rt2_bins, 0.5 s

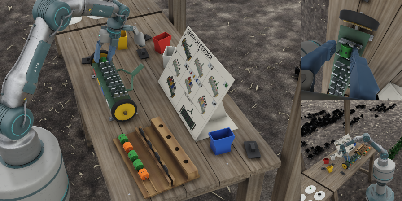R 582 163 105, -28 12 -95, 88 -36 -31, 42. Base. Camera -283 -1196 1196, 48 59 -64, 75 -66 -5

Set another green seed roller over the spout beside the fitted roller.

0 126 105 168 127 125 129 135 128 128 128
